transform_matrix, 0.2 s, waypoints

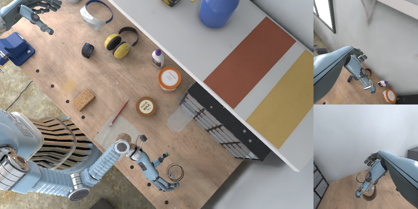R 409 -602 146, 68 -44 -59, -47 -88 11, 108, tips 16 23 126, 25 155 128, 6 155 127, -11 156 122, -27 153 106. L 499 48 518, 43 -71 -56, -65 -67 35, 108, tips 16 -23 126, 25 -155 127, 7 -155 127, -11 -156 122, -28 -156 103. Camera 424 -491 1244, 14 12 -98, 70 -72 1
right matrix: 0.566 -0.466 0.680 0.409 -0.198 -0.878 -0.436 -0.602 0.800 0.112 -0.589 0.146; gripper: 0.108; thumb: 0.016 0.023 0.126; index: 0.025 0.155 0.128; middle: 0.006 0.155 0.127; ring: -0.011 0.156 0.122; little: -0.027 0.153 0.106
left matrix: 0.626 -0.650 0.431 0.499 -0.212 -0.673 -0.708 0.048 0.751 0.352 -0.559 0.518; gripper: 0.108; thumb: 0.016 -0.023 0.126; index: 0.025 -0.155 0.127; middle: 0.007 -0.155 0.127; ring: -0.011 -0.156 0.122; little: -0.028 -0.156 0.103

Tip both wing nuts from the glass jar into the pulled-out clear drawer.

right matrix: 0.435 -0.485 0.759 0.391 -0.206 -0.874 -0.440 -0.606 0.877 0.035 -0.480 0.143; middle: 0.007 0.155 0.127; little: -0.028 0.155 0.103
left matrix: 0.625 -0.650 0.432 0.499 -0.212 -0.674 -0.708 0.048 0.751 0.351 -0.559 0.518
